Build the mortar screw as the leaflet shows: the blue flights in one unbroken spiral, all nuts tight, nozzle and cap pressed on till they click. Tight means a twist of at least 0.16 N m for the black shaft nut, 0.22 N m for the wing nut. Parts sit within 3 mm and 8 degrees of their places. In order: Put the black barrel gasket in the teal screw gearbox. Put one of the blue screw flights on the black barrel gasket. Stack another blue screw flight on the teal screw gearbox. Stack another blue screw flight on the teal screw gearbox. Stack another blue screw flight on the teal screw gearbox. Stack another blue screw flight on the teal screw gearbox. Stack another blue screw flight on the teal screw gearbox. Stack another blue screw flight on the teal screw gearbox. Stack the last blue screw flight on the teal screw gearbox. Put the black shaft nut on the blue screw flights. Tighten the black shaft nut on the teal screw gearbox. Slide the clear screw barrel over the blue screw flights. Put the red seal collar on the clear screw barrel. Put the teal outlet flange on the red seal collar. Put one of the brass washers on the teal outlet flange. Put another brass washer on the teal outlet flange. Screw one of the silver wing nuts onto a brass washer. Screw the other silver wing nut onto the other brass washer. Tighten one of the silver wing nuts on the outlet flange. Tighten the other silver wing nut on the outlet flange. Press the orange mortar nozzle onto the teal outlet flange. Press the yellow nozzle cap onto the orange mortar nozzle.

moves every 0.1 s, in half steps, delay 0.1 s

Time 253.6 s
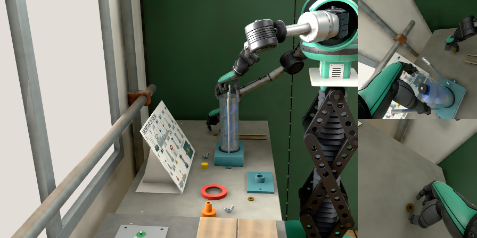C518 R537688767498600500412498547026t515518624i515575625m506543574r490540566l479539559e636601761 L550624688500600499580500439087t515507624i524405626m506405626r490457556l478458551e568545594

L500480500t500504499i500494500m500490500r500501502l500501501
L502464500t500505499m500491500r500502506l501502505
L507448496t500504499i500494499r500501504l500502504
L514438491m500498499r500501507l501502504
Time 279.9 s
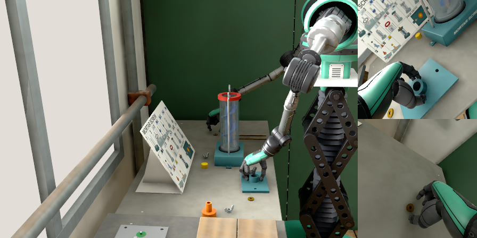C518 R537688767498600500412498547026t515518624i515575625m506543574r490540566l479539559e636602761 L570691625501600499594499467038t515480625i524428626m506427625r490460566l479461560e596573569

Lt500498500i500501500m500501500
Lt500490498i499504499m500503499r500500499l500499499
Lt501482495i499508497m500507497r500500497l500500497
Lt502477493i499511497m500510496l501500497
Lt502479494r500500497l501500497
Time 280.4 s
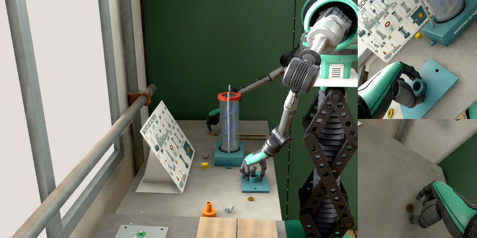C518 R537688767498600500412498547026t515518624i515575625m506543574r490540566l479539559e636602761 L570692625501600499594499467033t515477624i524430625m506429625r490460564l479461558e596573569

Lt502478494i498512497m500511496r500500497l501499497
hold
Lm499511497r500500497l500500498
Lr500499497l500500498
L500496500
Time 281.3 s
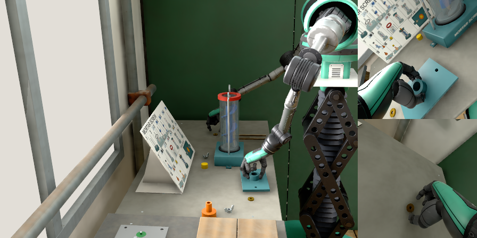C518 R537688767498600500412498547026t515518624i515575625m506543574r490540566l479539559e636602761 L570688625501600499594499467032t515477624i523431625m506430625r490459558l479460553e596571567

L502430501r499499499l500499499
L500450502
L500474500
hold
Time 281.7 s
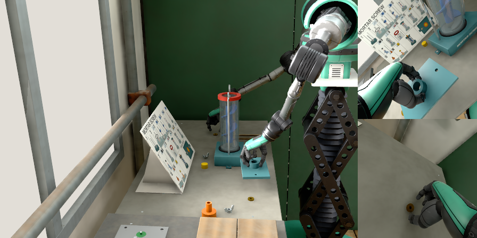C518 R537688767498600500412498547026t515518624i515575625m506543574r490540566l479539559e636601761 L570675625501600499595499467032t515477624i523431625m506430625r490458557l478459551e599563562

hold
hold
L494474501
L486450503500498500500
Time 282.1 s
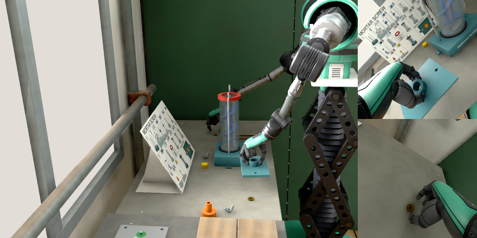C518 R537688767498600500412498547026t515518624i515575625m506543574r490540566l479539559e636601761 L570674625501600499594499467032t515477624i523431625m506430625r489458556l478459551e600561561

L476426503500496500500
L473416506500496500500
L469406507500496500500
L469406509500496500500
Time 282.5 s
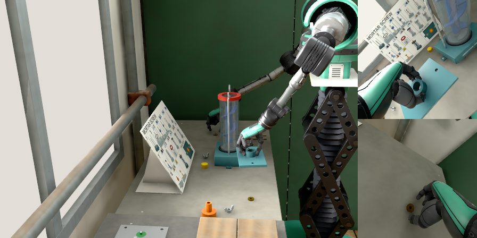C518 R537688767498600500412498547026t515518624i515575625m506543574r490540566l479539559e636601761 L566661626501600499595499469032t515477624i523431625m506430625r489458556l478459551e603556557

L468406512500496500500t501478494r500499499
L468406514500496500500
L468406514500496500500
L469406515
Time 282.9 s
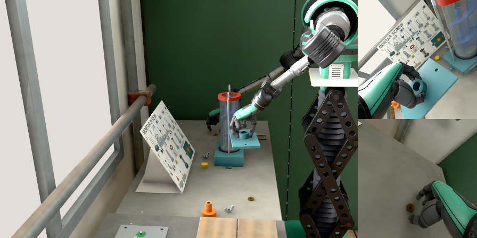C518 R537688767498600500412498547026t515518624i515575625m506543574r490540566l479539559e636601761 L559643629501600499596499472032t515477624i523431625m506430625r490457556l478459551e608549554

L467406518500498500500
L466408520500496500500
L467410524
L466410529
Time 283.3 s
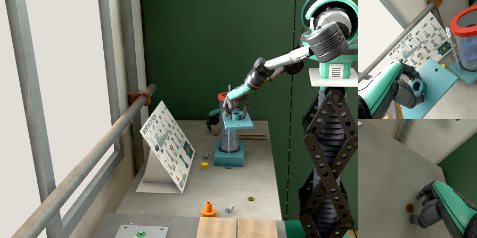C518 R537688767498600500412498547026t515518624i515575625m506543574r490540566l479539559e636601761 L552624632501600500597499474032t515477624i523431625m506430625r490457556l478459551e609546553

L465412535
L466414539e455486519
L466420547500502500500e446480525
L465424553
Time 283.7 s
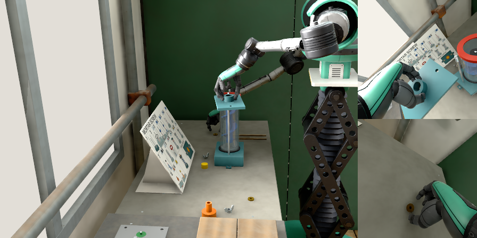C518 R537688767498600500412498547026t515518624i515575625m506543574r490540566l479539559e636602761 L544605640502600500597498475032t515477624i524431625m505430625r490457556l478459551e600542557

L470436566500506500500
L475448578500508502500
L483464588500510502500
L493480594500510500500
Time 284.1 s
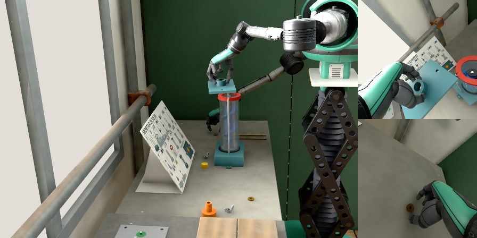C518 R537688767498600500412498547026t515518624i515575625m506543574r490540566l479539559e636602761 L539594652501600500596499471032t515477624i524431625m505430625r490457556l478459551e590540564

L508494597500510500500e434494569
L520506594500508502500e442496569
L533514589500506502500e450498567
L541524581500506500500
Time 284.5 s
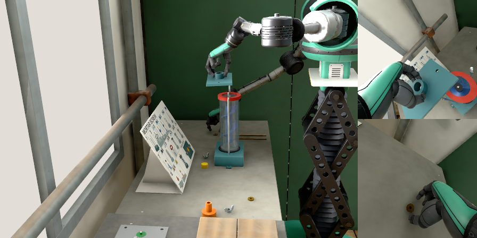C518 R537688767498600500412498547026t515518624i515575625m506543574r490540566l479539559e636601761 L540593672501600499594499465032t515477624i524431625m505430625r490457556l478459551e576539579

L546532567
L541540552
L528538533502502501500t501479494m501511495
L516532515
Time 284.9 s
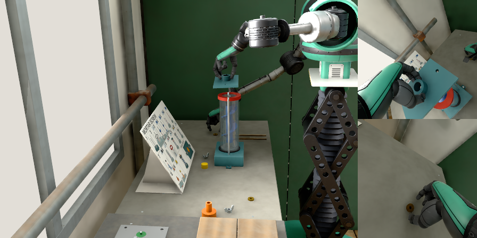C518 R537688767498600500412498547026t515518624i515575625m506543574r490540566l479539559e636602761 L548600686501600499593499462032t515477624i524431625m505430625r490457556l478459551e569542591

L507516503
L504504499
L502496500500500500500
hold
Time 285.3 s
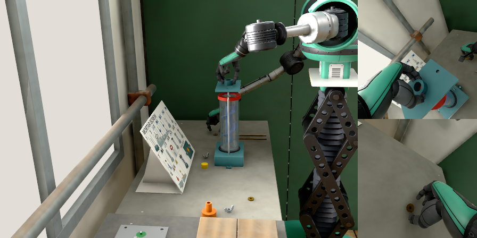C518 R537688767498600500412498547026t515518624i515575625m506543574r490540566l479539559e636602761 L550605688501600500592499462032t515477624i524431625m506430625r490457556l478459551e568545593

L500496502
L498500500501500496500
L496504499504500493500
L495506497506500492500
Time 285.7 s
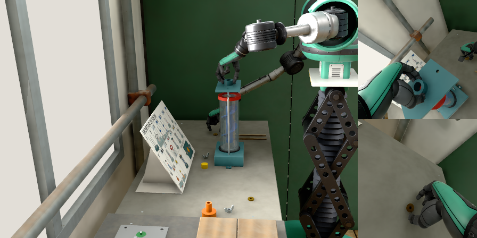C518 R537688767498600500412498547026t515518624i515575625m506543574r490540566l479539559e636602761 L550605688502600500592498462032t515477624i524431625m506430625r490457556l478459551e568545593

L498506499506500492500
L500506500
L500508500501500498500
L500508500
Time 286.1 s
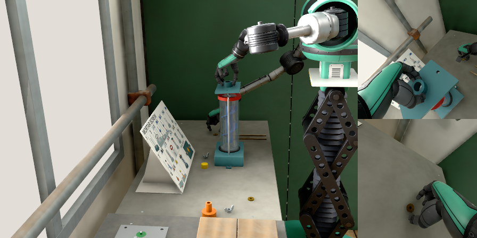C518 R537688767498600500412498547026t515518624i515575625m506543574r490540566l479539559e636602761 L550607688507600504592495462032t515477624i524431625m506430625r490457556l478459551e569546592

L500510498
L500510498
L499512496
L499494496
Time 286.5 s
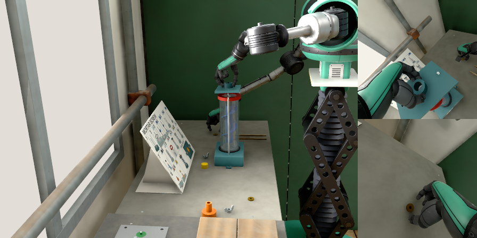C518 R537688767498600500412498547026t515518624i515575625m506543574r490540566l479539559e636602761 L550609689507600504592495461032t515477624i524431625m506430624r490457556l478459551e569547592

hold
hold
hold
hold
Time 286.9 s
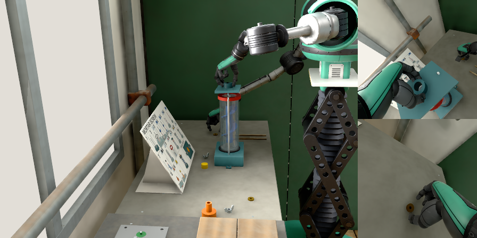C518 R537688767498600500412498547026t515518624i515575625m506543574r490540566l479539559e636602761 L550608689507600504592495461032t515477624i524431625m506430624r490457556l478459551e569547592

hold
L501498494
L500498492498500500500
L500500490
L502500489
L504500491
L503500493
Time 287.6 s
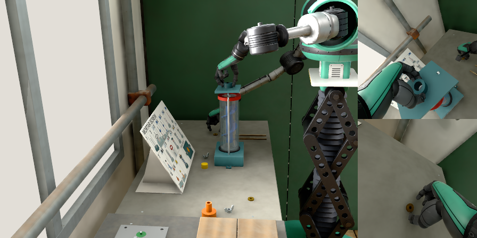C518 R537688768498600500412499547026t515518624i515575625m506543574r490540566l479539559e636602761 L550608688507600503592495461032t516477624i524430625m506430624r490457556l478459551e569547591

L500496498
L500496502
L499496502
L497496503
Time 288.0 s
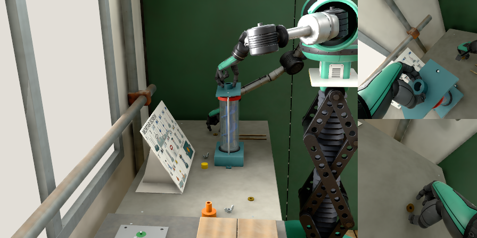C518 R537688767498600500412498547026t515518624i515575625m506543574r490540566l479539559e636602761 L550609688507600503592494461032t516477624i524431625m506430624r490457556l478459551e569547592

L496496501
L495496497
L497496495m500510497
hold
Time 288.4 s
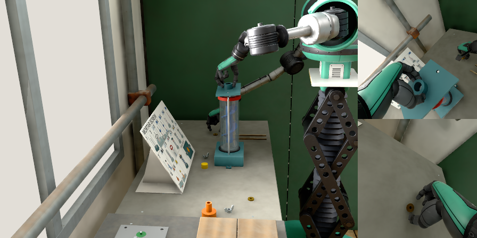C518 R537688767498600500412498547026t515518624i515575625m506543574r490540566l479539559e636602761 L550609688507600503592494461032t515478624i524431625m506431624r490457556l478459551e569547592

L499496496
L501496496
L501496498
L500498498
hold
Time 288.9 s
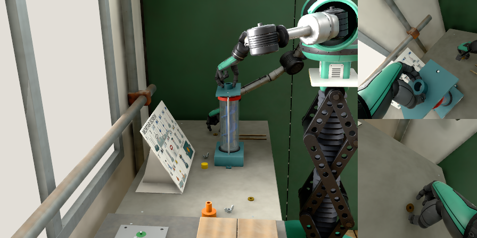C518 R537688767498600500412498547026t515518624i515575625m506543574r490540566l479539559e636602761 L550609688507600503592494461032t515477624i524431625m506430625r490457556l478459551e569547591

hold
L500496498
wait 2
L500500498
L500502498
L500504498
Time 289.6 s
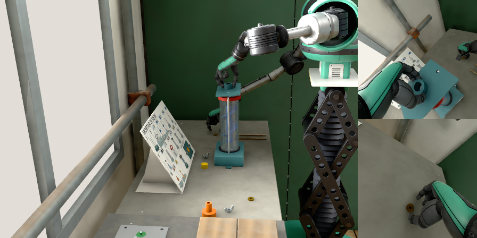C518 R537688767498600500412498547026t515518624i515575625m506543574r490540566l479539559e636602761 L550609688507600503592494461032t515477624i524431625m506430625r490457556l478459551e569548591

L500502498
hold
hold
hold
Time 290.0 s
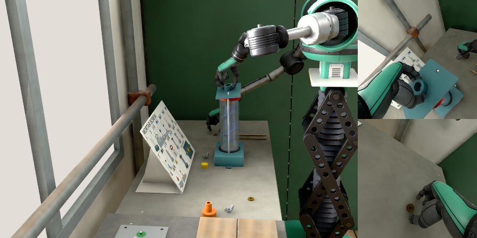C518 R537688767498600500412498547026t515518624i515575625m506543574r490540566l479539559e636602761 L550610688507600503592494461032t515477624i524431625m506430625r490457556l478459551e569548591

L500506500
L500514500
L500520500
L500518498
L500514498
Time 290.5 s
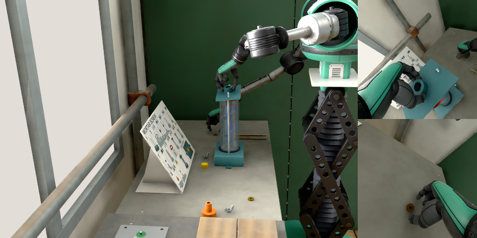C518 R537688767498600500412498547026t515518624i515575625m506543574r490540566l479539559e636602761 L550613688507600503592494461032t515478624i524431625m506430625r490457556l478459551e569550592

L500508498
hold
hold
L501504498497500503500
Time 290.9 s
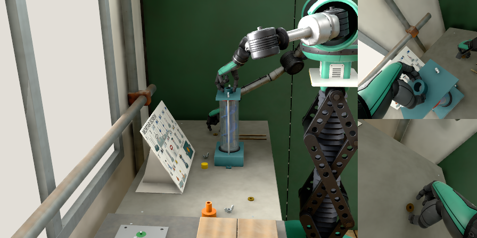C518 R537688767498600500412498547026t515518624i515575625m506543574r490540566l479539559e636602761 L550614688506600503592495461032t515478624i524432625m506431624r490457556l478459551e570550592

L501502498496500507500
L504504499494500508500
L504506499495500505500
L503506497497500503500
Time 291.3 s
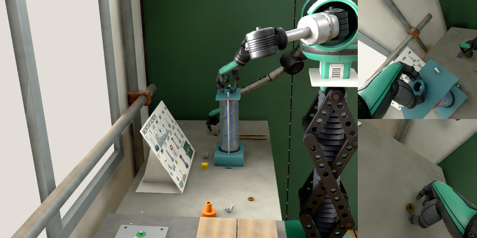C518 R537688767498600500412498547026t515518624i515575625m506543574r490540566l479539559e636602761 L550614688501600500592499461032t515478624i524432625m506431624r490457556l478459551e569550593

L501506498
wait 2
Rt500499500i500502501
Rt500493501i500509502
Rt500482501i500520501
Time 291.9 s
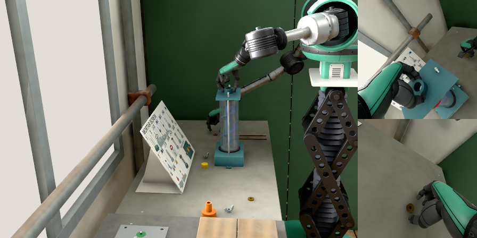C518 R537688767498600500412498547027t515518624i515577626m506543574r490540566l479539559e636602761 L550614688501600500592499462032t515478624i524432625m506431625r490457556l478459551e569550594

Rt500474499i500525498
Rt500476498i500521497
hold
hold
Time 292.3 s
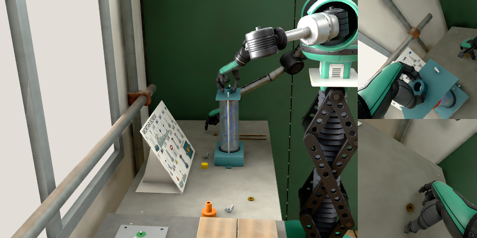C518 R537688767498600500412498547068t515491624i515604624m506543574r490540566l479539559e636602761 L550614688501600500592499462032t515478624i524432625m506431625r490457556l478459551e569550594

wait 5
L501510498t501488498i499505499m500505499
L501512498t500499500i500501500m500501500
L501510498t500501500i500499500m500499500
L501508498t500501500i500498500m500498500
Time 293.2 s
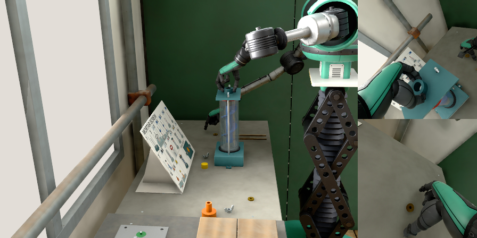C518 R537688767498600500412498547072t515488623i515606624m506543574r490540566l479539559e636602761 L550614688500600500592500462033t515479624i524431625m506430625r490457556l478459551e569551594

Lt500502500i500498500m500498500e499494502
L501498498t500503500i500498500m500497500
L502484500t500509500i500490500m500492500r500501504l500501502
L504466499t500507500m500492500l501502505
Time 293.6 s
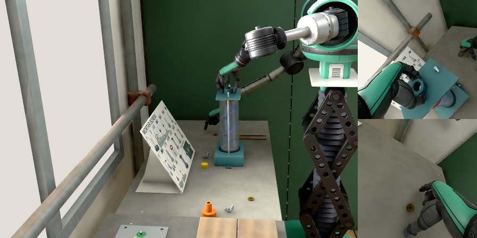C518 R537688767498600500412498547072t515488623i515606624m506543574r490540566l479539559e636602761 L550615688501600499592499461038t515481624i524428625m506428625r490457556l478459551e569550594

L509446496t500504500r500502507l500501504
L515438494i500498500r500500504
L521446491r500499503l500500502
L522462491r500500502
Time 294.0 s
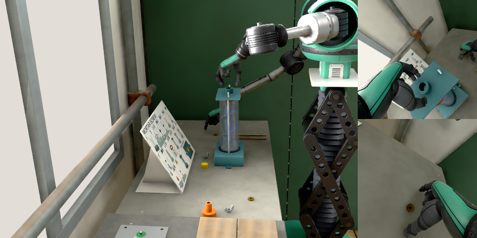C518 R537688767498600500412498547072t515488623i515606624m506543574r490540566l479539559e636602761 L552604687501600500592499461052t515487624i524419625m506420625r490459563l478460556e569545592

L517480494
Ll501500502
Lr500501501
hold
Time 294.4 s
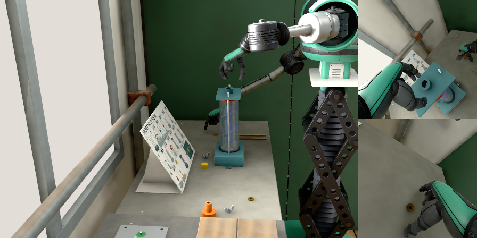C518 R537688767498600500412498547072t515488623i515606624m506543574r490540566l479539559e636602761 L555600686501600500592499462052t515487624i524419625m506420625r490459564l478460557e569544591

Lr500500501l500500501
Lt500501500i499499500m500501500r500500501
Lt500506501i498492501m499513495
Lt500516501i495483501m499526480
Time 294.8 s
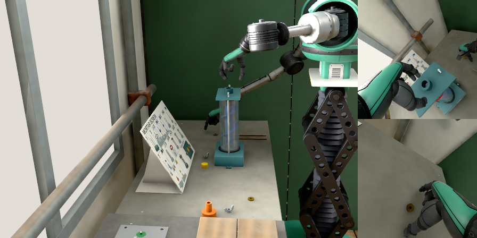C518 R537688767498600500412498547072t515488623i515606624m506543574r490540566l479539559e636602761 L555600686501600499592499461053t515487624i524419625m506421625r490459566l478460559e569544591

Lt500521499i494481500m500532462
Lt500519498i494483498m501523461
Li496491498m501510471
hold
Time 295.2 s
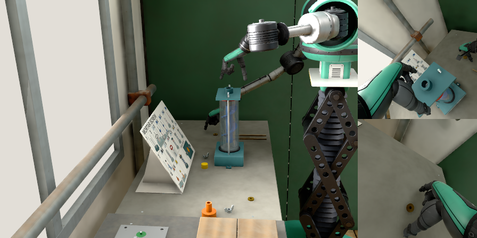C518 R537688767498600500412498547072t515488623i515606624m506543574r490540566l479539559e636602761 L555600686501600499592499461069t515509624i517396625m506455584r490459566l478460559e569544591

Lm500501494
Li499499500
hold
Lm500500499
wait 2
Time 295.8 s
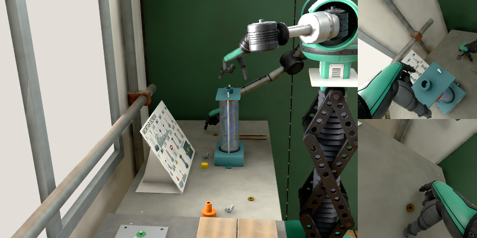C518 R537688767498600500412498547072t515488623i515606624m506543574r490540566l479539559e636602761 L555600686501600499592499461072t515512623i515394624m506457574r490459566l478460559e569544591

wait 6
Rt500504501i500494502 L503500487499488504500t500495501i500501500e499492504
Rt500512502i500488502 L508504472496474509500t500488502i500506502
Rt500515501i500484500 L511512442494462512500t500485501i500512502
Rt500514497i500488497 L516522416493456512500t500486496i500516499
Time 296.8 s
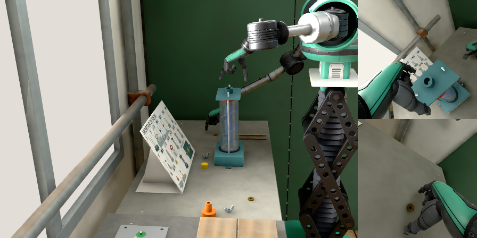C518 R537688767498600500412498547060t515495624i515597626m506543574r490540566l479539559e636602761 L556601682497600498596502472063t515505624i515397625m506457574r490459566l478460559e569544591

Rt500511492i500490490 L514534394494464508500t500489491i500512496
Rt501512484i501489483 L512546382496476501500t501488484i500510490e556512415
Rt501509486i501490486 L507560379499488494500t501491486i501510484e579506398
Rt501510490i502490492 L504570386500496492500t501489491i501511487
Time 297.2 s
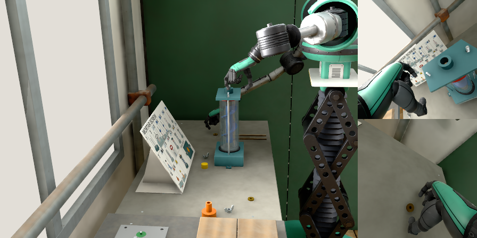C518 R537688767498600500412499547034t516512613i515579612m506543574r490540566l479539559e636602761 L558609660494600494600505495036t516487613i515416619m506457574r490459566l478460559e576547580

Rt500504496i500497498 L506580392501500494500t500496496i501510492
Rt500503498i500496499 L509584395501502494500t500497499i500503498
Rt500504499i500498500 L508588402503500495500t500497499i500504499
Rt500502499i500497499m500500499 L507592406t500498499
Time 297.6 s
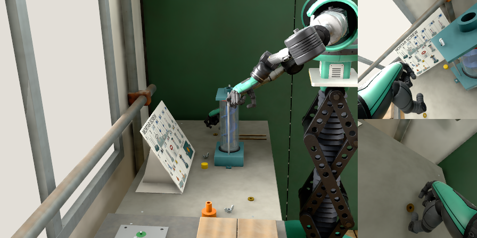C518 R537688767498600500412498547025t516519607i516573607m506543574r490540566l479539559e636601761 L559625638500600494600500494025t516481607i516426608m506457574r490459566l478460559e595548561

Rt500501500i500499500m500500501 L506596410503498497500t500499500i500502500
Rt500499500i500499500m500500501 L506600410i500502500
Rt500502500i500497500m500500499r500500498l500500499 L505602415502496500500t500495499i501506498m500500498r500500498l501500499
Rt500501500i500500501m500500499r499500500l500499500 L507604416502494500500t500499500i500501500m500499500r500500501l501501501
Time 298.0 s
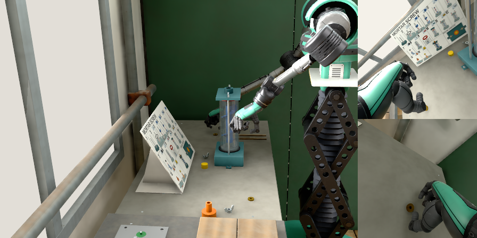C518 R537688767498600500412498547022t516520606i517571607m506543574r490540566l479539559e636602761 L560648617501600496600498496020t516479606i517430607m506457574r490459565l478460559e609549553

Rt500502500i500498500 L506604421502494500500i500498501m500500501r500500501
Rt501501500i500502500m500500501r500500501l500500501 L507606422502494501500m500500501
L506606427502494501500
L505604433502494501500
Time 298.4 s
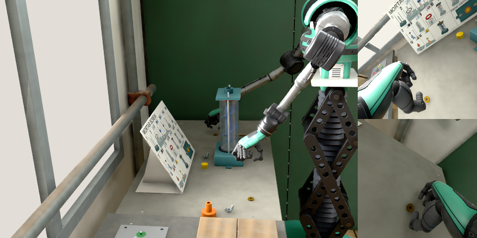C518 R537688767498600500412498547020t517522606i517570607m506543574r490540566l479539560e636602761 L561668602501600498600499500020t516478606i517429608m506456574r490460566l479461560e608552554

L504592446502494501500
L505578458
L502558473500496502500e478534521
L501542485
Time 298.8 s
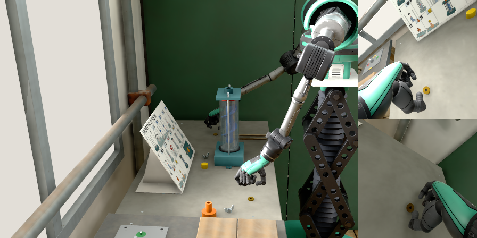C518 R537688767498600500412498547020t517523606i517572607m506543574r490540566l479539560e636602761 L562686591501600499600499503021t516478606i517428608m506456574r490460566l479461560e603561559

L499520494
hold
hold
hold
L500508500
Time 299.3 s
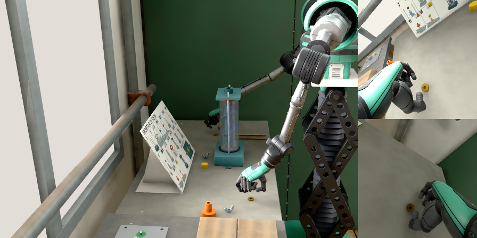C518 R537688767498600500412498547020t517523606i517572607m506543574r490540566l479539560e636602761 L562690590500600499600500504021t516478606i517428608m506456574r490460566l479461560e601564561

L498518500
L500530500
L500536500
L500532500
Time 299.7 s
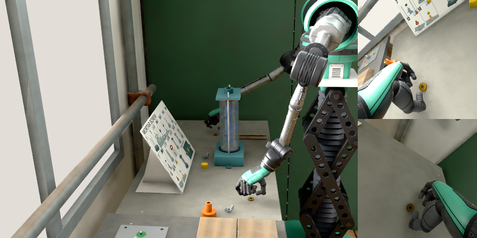C518 R537688767498600500412498547020t517523606i517572607m506543574r490540566l479539560e636602761 L562694590500600500600500504021t516478606i517428608m506456574r490460566l479461560e600567563

L500522500
hold
hold
hold
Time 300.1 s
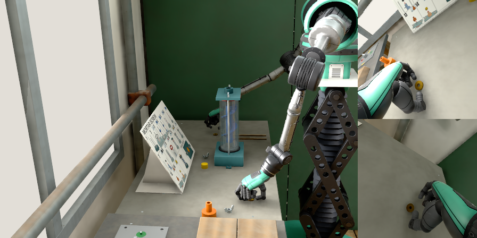C518 R537688767498600500412498547020t517523606i517572607m506543574r490540566l479539560e636602761 L562698590500600499600500504021t516478606i517428608m506456574r490460566l479461560e599571566

L500500500
hold
L500502500
hold
Lt501495500i500505500
hold
Li501505500
Lt500498500i500505500
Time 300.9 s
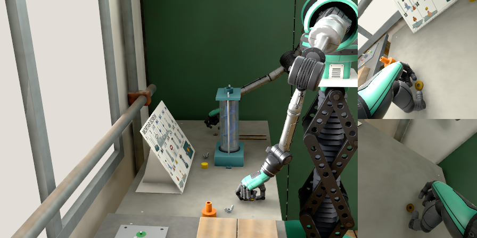C518 R537688767498600500412498547020t517523606i517572607m506543574r490540566l479539560e636602761 L562698590500600499600500504016t517475606i517432608m506456574r490460566l479461560e599571566

Lt500499500i500505500
Lt500498500i500505500
Lt500497500i500505500
Lt500496500i500505500
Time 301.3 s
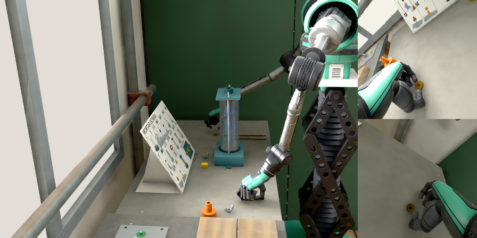C518 R537688767498600500412498547020t517523606i517572607m506543574r490540566l479539560e636602761 L562699590500600499600500504011t517472607i518437608m506457574r490460566l479461560e599571566

L500502500t500500499i500501499r500500499l500500499
Lt501497498i501503498m500500498r500500498l500499498
Lm500500497r500500497l500500497
Lt501496499i501504499m500500497r500500497
L500500500t500497499m500500497r500500497l500500497
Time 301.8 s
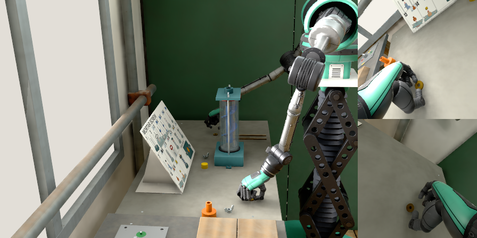C518 R537688767498600500412498547020t517523606i517572607m506543574r490540566l479539560e636602761 L562699590500600499600500504008t518471606i518438607m506457572r490460565l479461558e599571566

Li501506498m500500497r500500497l501499497
Lt500497498m500500497r500500497
L500490502
L499472502t500496498m500500497r500499497l500500498
